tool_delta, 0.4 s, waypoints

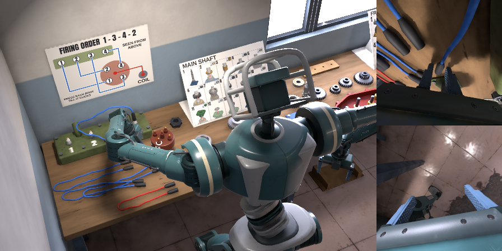R 569 1516 1215, 0 100 0, 92 0 -39, 110. L -247 1437 1287, 40 91 -14, 29 2 96, 26. Base. Camera 2211, -2 70 71, 100 3 0

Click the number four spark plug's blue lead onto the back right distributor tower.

R500500500 L502500504500500500500 B500500500
